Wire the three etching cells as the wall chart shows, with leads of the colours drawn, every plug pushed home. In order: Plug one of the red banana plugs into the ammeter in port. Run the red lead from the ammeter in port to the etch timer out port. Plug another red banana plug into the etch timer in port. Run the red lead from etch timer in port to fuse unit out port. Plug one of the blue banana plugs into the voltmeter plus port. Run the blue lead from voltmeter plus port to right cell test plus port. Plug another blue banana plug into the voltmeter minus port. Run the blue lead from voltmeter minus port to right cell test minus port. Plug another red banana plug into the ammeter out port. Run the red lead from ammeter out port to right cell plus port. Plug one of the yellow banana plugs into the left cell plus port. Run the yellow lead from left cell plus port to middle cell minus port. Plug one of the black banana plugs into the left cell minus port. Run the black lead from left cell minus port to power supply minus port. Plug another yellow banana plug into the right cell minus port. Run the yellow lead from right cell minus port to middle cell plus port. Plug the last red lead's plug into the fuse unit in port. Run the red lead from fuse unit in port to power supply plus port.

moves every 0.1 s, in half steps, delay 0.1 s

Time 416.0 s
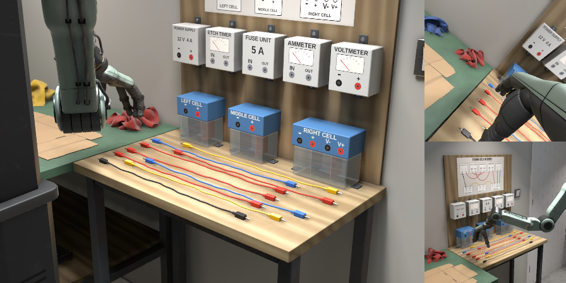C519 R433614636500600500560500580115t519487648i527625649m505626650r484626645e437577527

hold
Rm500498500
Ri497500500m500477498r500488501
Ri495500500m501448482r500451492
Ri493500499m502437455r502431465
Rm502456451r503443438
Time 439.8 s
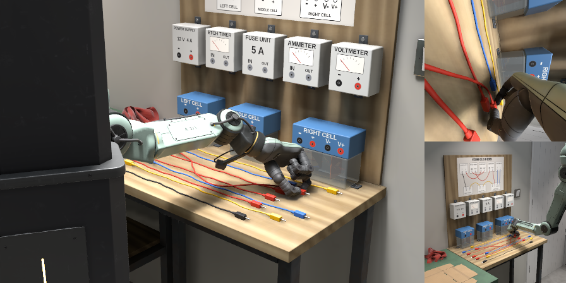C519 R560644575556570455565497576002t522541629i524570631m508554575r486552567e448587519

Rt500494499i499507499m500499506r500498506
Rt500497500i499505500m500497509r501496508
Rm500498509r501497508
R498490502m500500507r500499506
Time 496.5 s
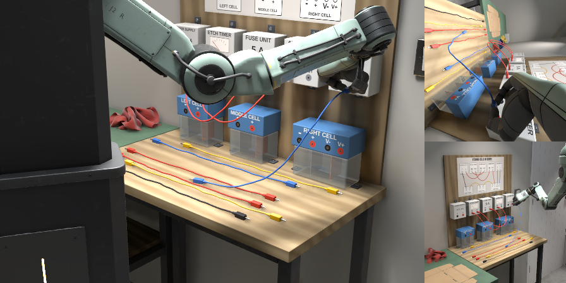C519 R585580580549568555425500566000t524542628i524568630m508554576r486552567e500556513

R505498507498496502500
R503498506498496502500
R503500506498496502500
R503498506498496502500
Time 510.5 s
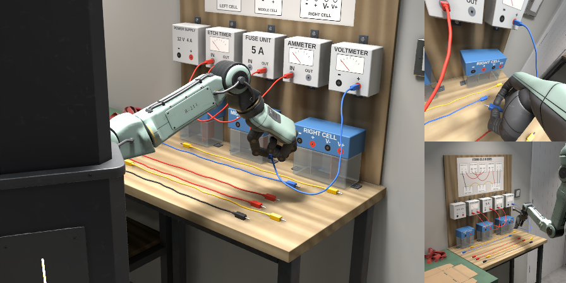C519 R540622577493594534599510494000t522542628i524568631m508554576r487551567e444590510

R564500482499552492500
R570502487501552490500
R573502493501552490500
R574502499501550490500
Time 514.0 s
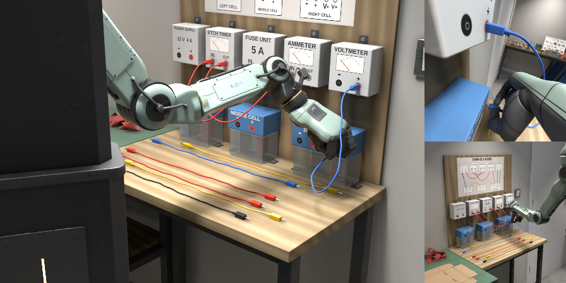C519 R579622581527592528572500430000t522542629i524568631m508554576r487551567e470575531

hold
hold
hold
hold
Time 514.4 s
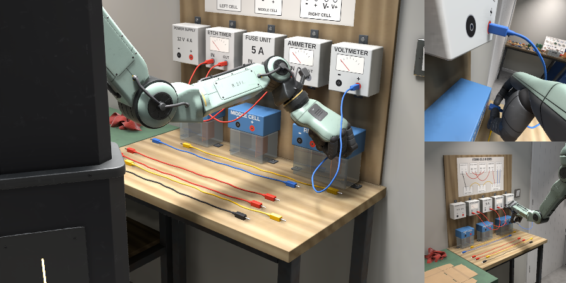C519 R580622581527592528572500430000t522542629i524568631m508554576r487551567e471574532

hold
hold
R504500504t504520489i505479486
R505500507500498500500t505526485i506475481
R507498509t505526484i506474480
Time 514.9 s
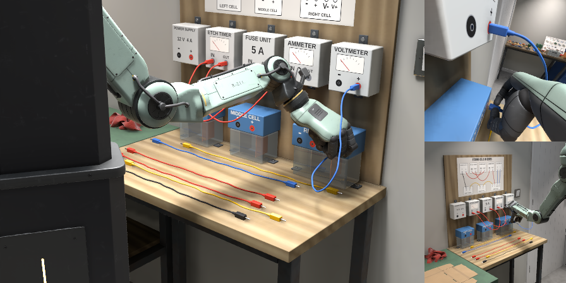C519 R580622581527592528572500430000t522542629i524568631m508554576r487551567e471574532

R509498511502498498500t506527484i507473480
R511500515
R512500517
R514498519500496498500
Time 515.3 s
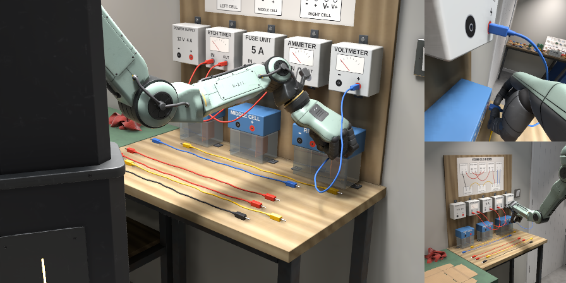C519 R580622582528592529572500431000t522542628i524568631m508554576r487551567e471574532

R512500517
R509500513
hold
hold
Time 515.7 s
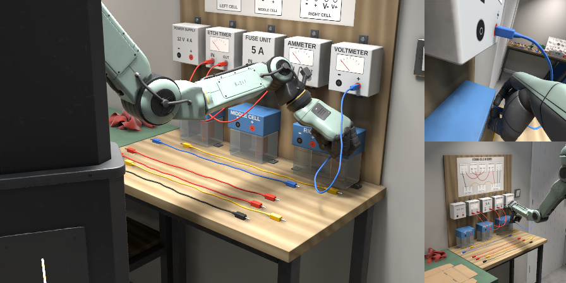C519 R582622583528591529573500432000t522542629i524568631m508554576r487551567e472573533

hold
R501500506t503515493i503485491
R498500500500500500500t500499500i500499500
R494502495i499500500
R489506489498498502500i499501500
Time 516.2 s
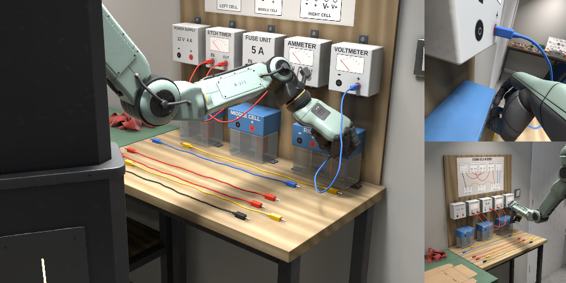C519 R582622583528591530573500432000t523542629i526568631m508554576r487551567e472573533

R482508478498498504500t500499500i500501500
R476510474498498504500t500499500i500501500
R480508476498496502500t500495499i499505499m500500501r500500501
R484506482498496502500t500494500i499508499m500499506r500498506
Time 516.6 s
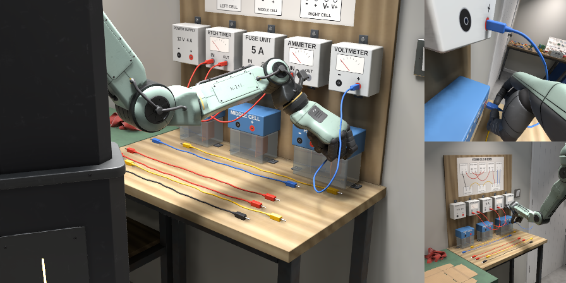C519 R579623580526592529574500433002t522540629i524569632m508554576r487551567e469576530

R491502491t500497500i499505499m500500507r500497508
Rt500501500m500500507r500497508
Rm500500507r500499506
Ri500499500r500500504
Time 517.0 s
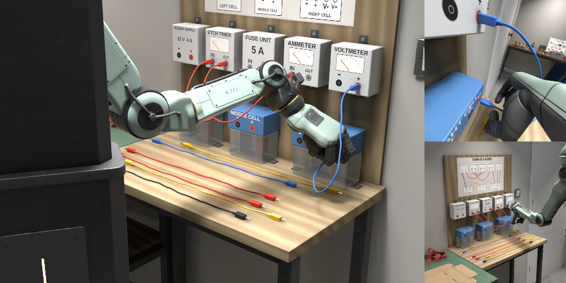C519 R576624577525593528575500434009t522536629i523576631m508553584r487548575e466578527

R500500500t500501500i500498500m500500504r500501503
Rt500504500i500495500m500500502
Rr500500501
Ri501495500
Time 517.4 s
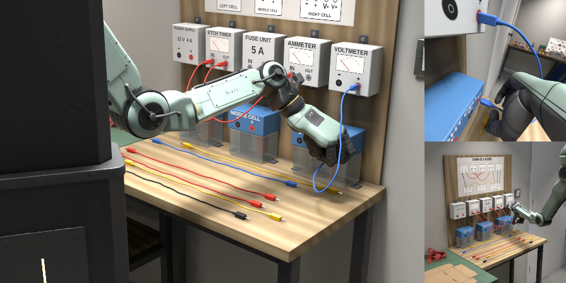C519 R576624577525593528575500434006t522538629i524574631m508553589r487549580e467578528

Rt500502500i501495500
Rt500502500i501495500
Rt500503500i500495500
Rt500504500i500495500
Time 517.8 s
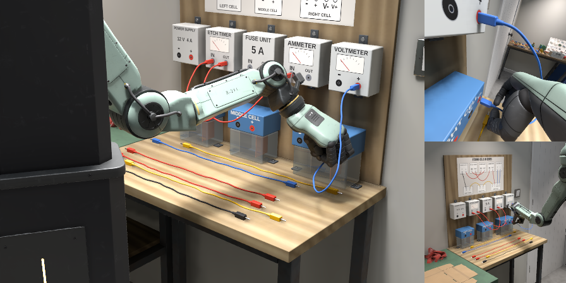C519 R576624577525593528575500434000t522542629i525567631m508553590r487548580e467578528

Rt500504500
Rt500501500i500500499
Rt501509495i502491494m500500498r500500498
Rt503518489i504482488m500499496r500500496
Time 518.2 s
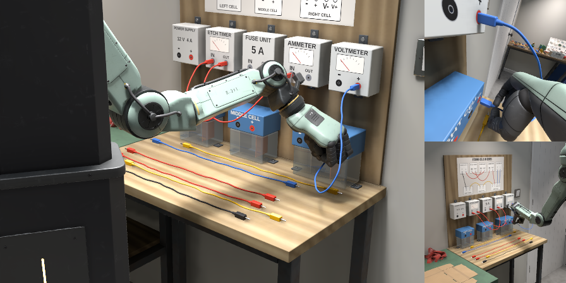C519 R576624577525593528575500434000t522544629i525565632m508553590r487548580e467578528

Rt504525484i506476482
Ri505477483m500500496r500500496
Rt505523486i505478484m500500496r500500497
R505498509t505523485m500500496r500500497
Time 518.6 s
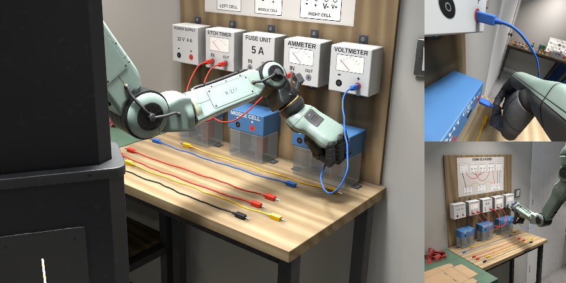C519 R576624576525593528575500434000t521549626i526560628m508552585r487548576e466578527

R509498511t506524485i506477483m500500496r500501497
R513498515t506525483i505477481m500500496r500501497
R514498517i506476481m500500496r500501497
R514498519m500501497r500501497
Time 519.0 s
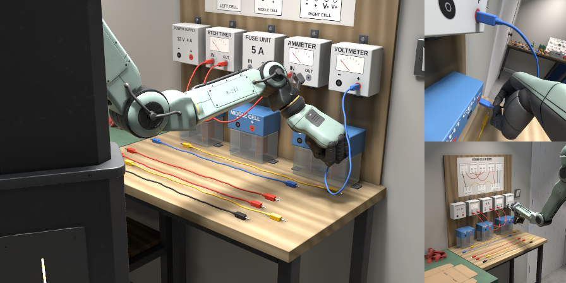C519 R576624576525593528575500434000t519551627i526558629m508552580r487549571e467578528

R512496521t510523485m500501498
R512492523i505480484m500502498r500501498
R513490527t511521487m500501499r500502499
R513490529
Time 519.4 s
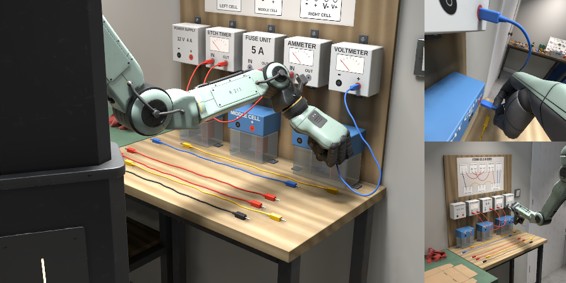C519 R578625577525593528575500434000t515554625i527555626m508554576r487551568e469577529

hold
hold
hold
hold
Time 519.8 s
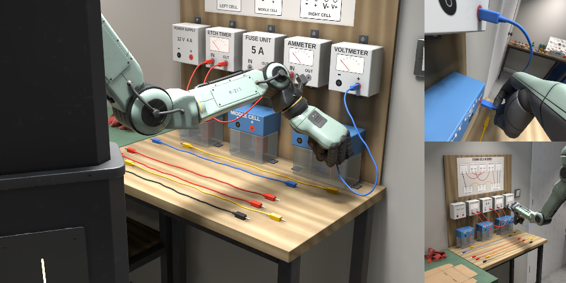C519 R578625577525593528575500433000t514555624i527555626m508554576r487552568e469577529

hold
R513490527
hold
hold
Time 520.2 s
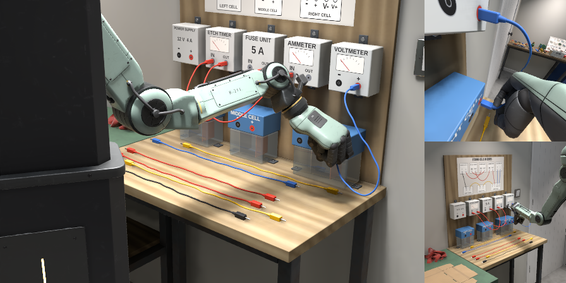C519 R578625577525593529575500434000t514555624i527555627m508554576r487552568e469577529

R501504506500500500500
hold
R503502508
hold
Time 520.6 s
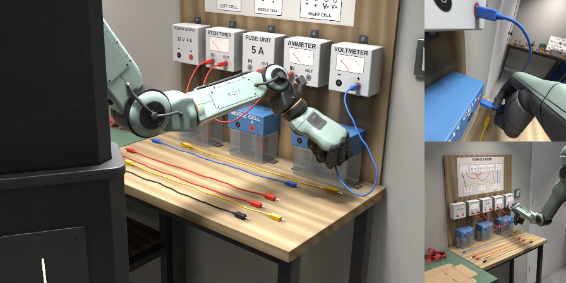C519 R578626577525592529575501434000t514555624i527554626m508554576r487552568e468577528

R503496506
hold
hold
hold
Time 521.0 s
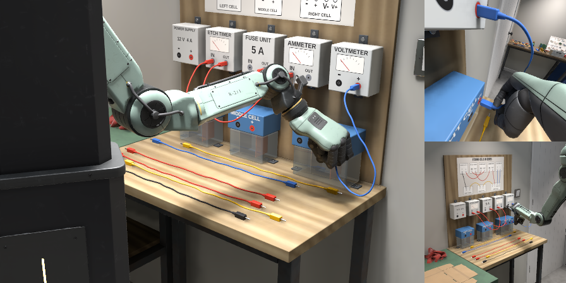C519 R578626577525592529575501434000t514555624i527554626m508554576r487552568e468577528

R500500502
hold
hold
hold
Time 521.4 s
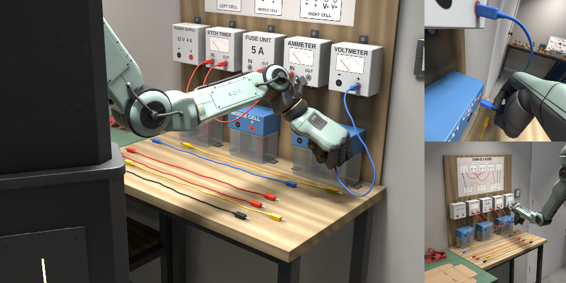C519 R578626576525592529575501434000t514555624i527554626m508554576r487552568e468577528

hold
R500500500
hold
hold
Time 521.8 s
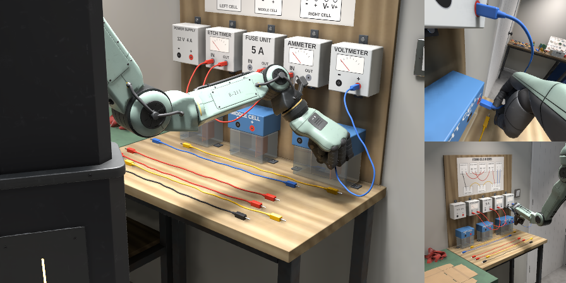C519 R578626576525593529575501434000t514555624i527553626m508554575r487552568e468577528

Ri504483486
R501496506t512518489i504485487m500500501r500499500
R506488521t508507495i501496495m500500504r500498504
R509482529t504491502i498513502m500499509r500499506
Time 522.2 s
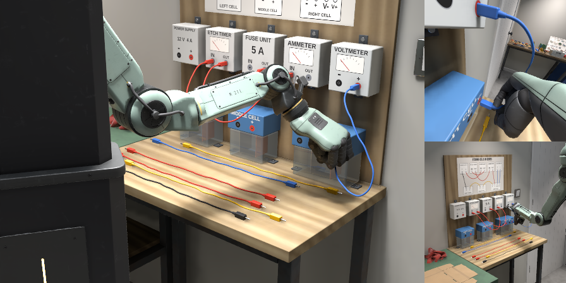C519 R578626576525593528575501433000t514555624i527554626m508554576r487552568e468577528

R509484527500498498500t508482505i497520504r500498510
Rt509481506i497517504m499500509r500498508
R504490520t512482505m499502507
Rt509491501m500500506
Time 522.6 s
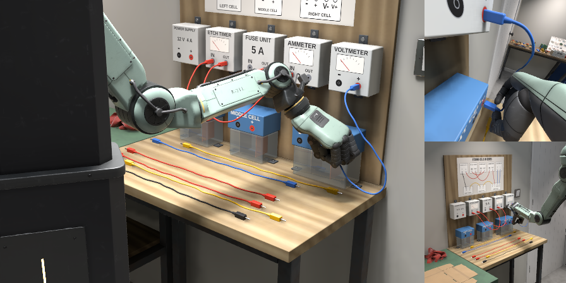C519 R579625579525593529575501434006t517538629i524574630m508553587r487549579e469576529

Rt509496499m500499504
R498502498t501502499m500498503
R496508483t497505499
R490510479500502502500t496505500m500499500
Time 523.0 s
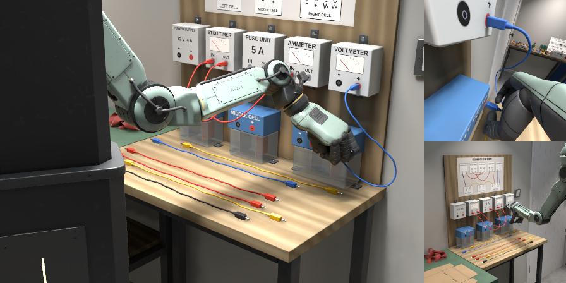C519 R579624579525592529575500434012t526533629i524575631m508553593r487548579e469576530

R491504485m500499498
R493498493t499502500
R494496497m500500498
R494496499498498500500m500500498
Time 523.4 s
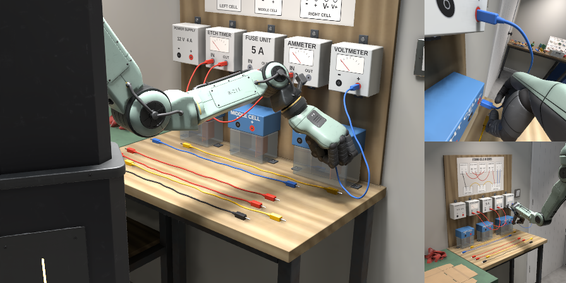C519 R577625577525593529575501433007t523537629i524575630m508552592r487548579e468577528

R494498499
R494498499m500500499
hold
hold
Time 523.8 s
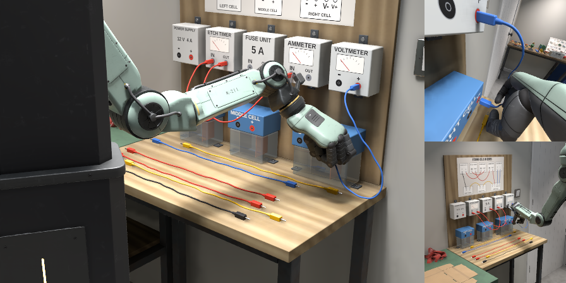C519 R576624576525593528575500434007t522538629i524575630m508552590r487548579e467578527

hold
hold
hold
Rt500502500i501497500
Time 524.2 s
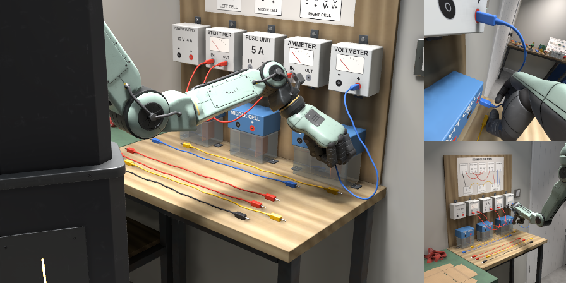C519 R576624576524593528575500434007t522538629i524575630m508552590r487548579e467578527

Rt500504500i501495500
Rt500504500
Rt500503500i500495500
Rt500503500i500495500
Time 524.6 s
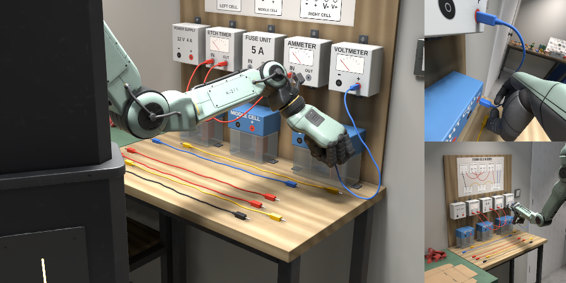C519 R576624576524593528575500434001t523541629i525570631m508552590r487548579e467578527

Rt500503500i501495500
Rt500504500i501495500
Rt500504500i501495500
Rt500500499i500495499
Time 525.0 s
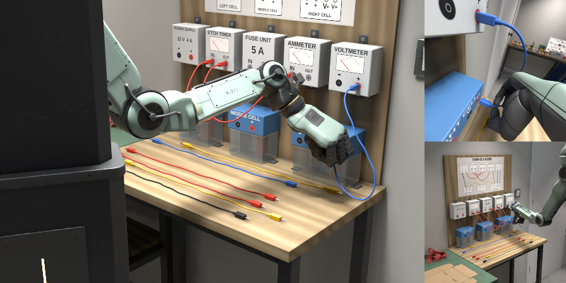C519 R576624576524593528575500434000t522544630i525565631m508552590r487548579e467578527

Rt500503498i500497498
Rt501513493i502488493m500500497r500500498
Rt503522487i504481487m500499496r500500496
Rt504526484i505477483m500500496
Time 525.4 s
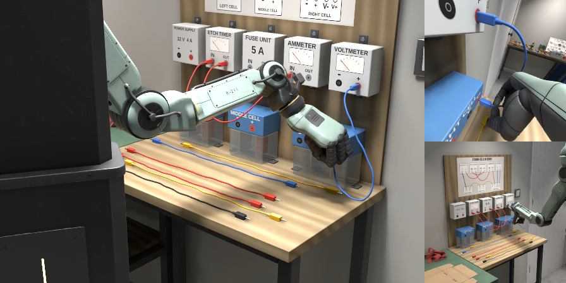C519 R576624576524593528575500434000t522546628i526562630m508552588r487549578e467578527

Rt504526483i505477482m500500496r500500497
R504498504t505525484i505478482m500500496r500500497
R507500509m500500496r500500497
R509498513m500500496r500501497
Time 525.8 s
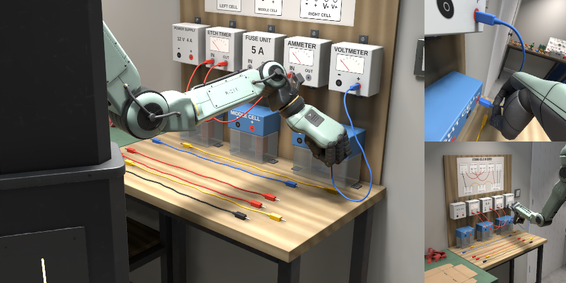C519 R576624576524593528575500434000t521550627i526560629m508552583r487549574e466578527

R511496515i505477482m500500496r500501497
R514496517t507524484m500500497r500501497
R516496522t507524484i505477482m500501497r500501497
R516496524
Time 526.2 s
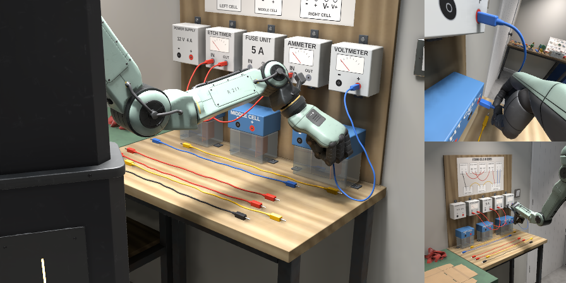C519 R577624577525593528575500434000t517553626i526558628m508552578r487550570e468577528

R514494525t510523485m500502498r500501498
R514494525500498498500r500501499
Ri505478483
hold
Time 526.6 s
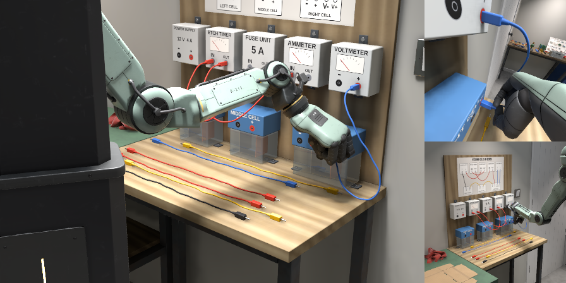C519 R578624578525593528575500434000t516553626i526558628m508554576r487551567e469576529

R510494525
hold
hold
hold
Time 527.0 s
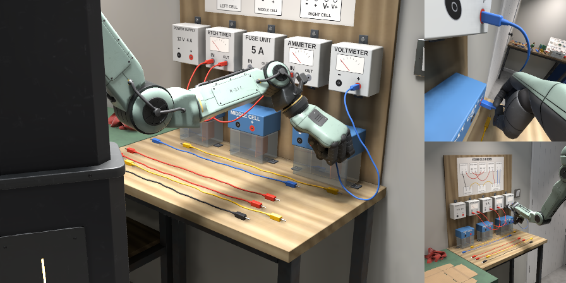C519 R578624578525593528575500434000t515553626i526558628m508554575r487551567e469576529

hold
hold
R507496515t511522486i505479484m500500501
R503496508500500500500t509510493i502491493m500498504r500499504
R500498504t507493500i499509500m500499509r500499506
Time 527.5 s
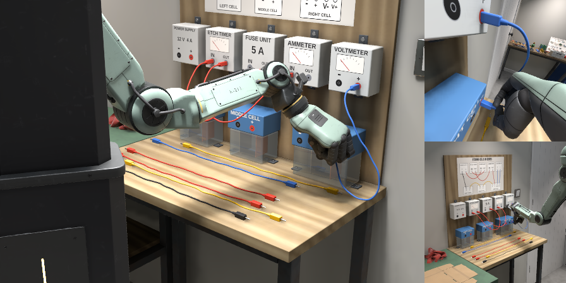C519 R578624578525593529575500434000t515553626i526558628m508554576r487551567e469576529

R498498500t506485502i498517502r500496509
R491488491t507483504i497518503m500500505r500498508
R482478482498496498500t506486503i498514502m500500503r500499506
R467484465492492497500i499504501m500500505
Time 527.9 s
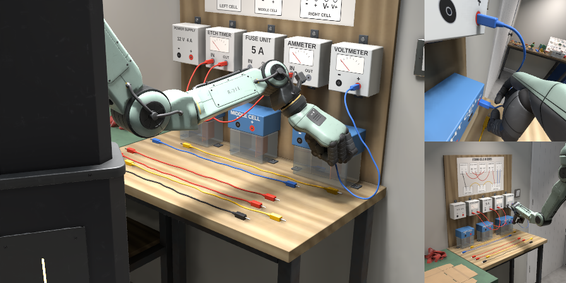C519 R577623576525593529575500434008t522537629i524576630m508553585r487548578e467578528

R457492451490488497500t501500500i500499500
R451500447486482495500t499503500
R447508445484478494500i500498500m500500501
R439516444479472494500
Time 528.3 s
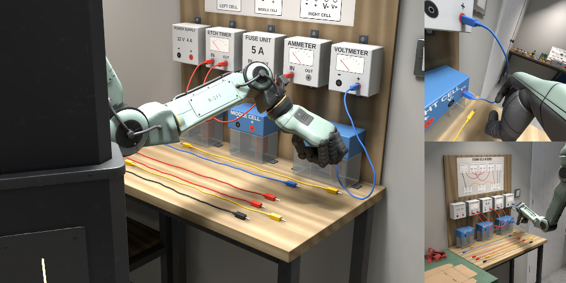C519 R567622565525594523582492443010t523535629i523577630m508553589r487548580e457584520

R437518444475466491500
R448514453471462491500
R463506468467460491500
R481498492465460490500
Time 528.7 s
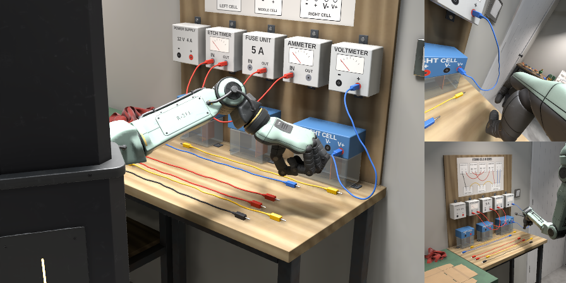C519 R555625554526596510593478470009t522536629i523576631m508553590r487548580e441591507

R493492513465460490500
R495492526463458492500
R495494530463460492500
R495494532465460490500
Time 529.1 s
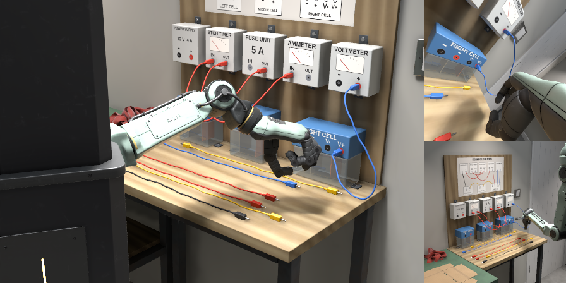C519 R553623556533594492594468508009t522536629i523576631m508553590r487548580e436592505

R493496533465460490500
R492498535463460490500
R494498542463460490500
R499502552465460488500
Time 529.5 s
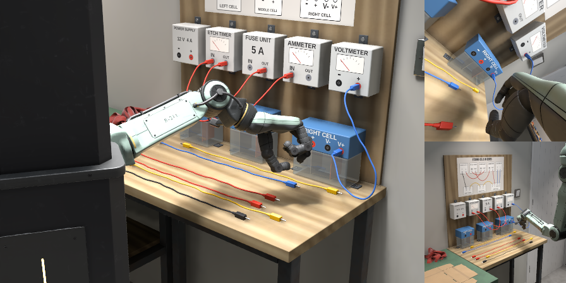C519 R552622563544587478584469545009t522536629i523576631m508553590r487548580e436592506

R502508562467460489500
R503518573469460489500
R504526583471460489500
R500534576475466491500
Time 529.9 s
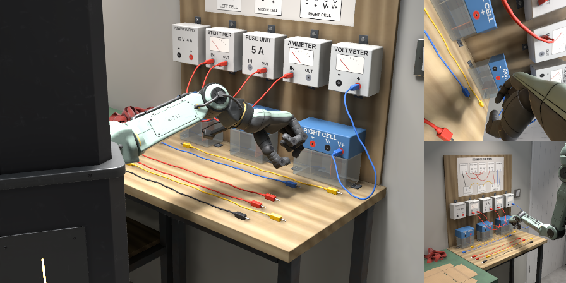C519 R553624578559576472563478575009t522536629i523576631m508553590r487548580e439591510

R496536564480474494500
R491536545488484497500
R489532525494490499500
R493518511
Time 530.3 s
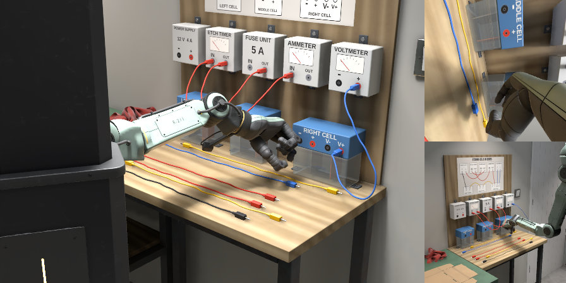C519 R553632590567569473548488587009t522536629i523576631m508553590r487548580e442589516

hold
hold
hold
R509518493500502500500
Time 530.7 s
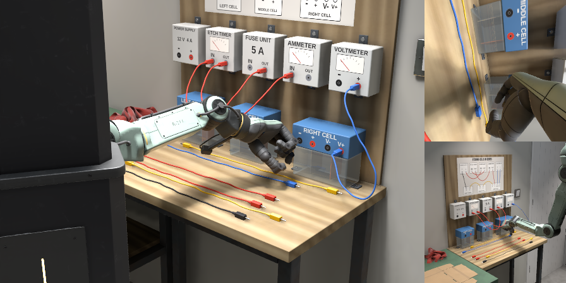C519 R552633591567569474547488587009t522536629i523576631m508553590r487548580e442589516

R515536487
R515546489502502500500
R511546493
R504538496
